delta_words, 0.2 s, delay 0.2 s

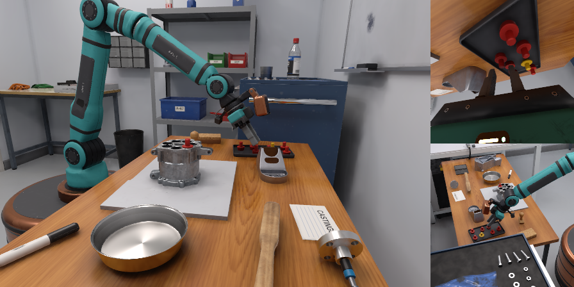R 143 234 889, 55 81 -20, 34 0 94, 28. Camera 287, 0 27 96, 100 -1 0

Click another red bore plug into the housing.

R right 3 down 15 near 1 close 28
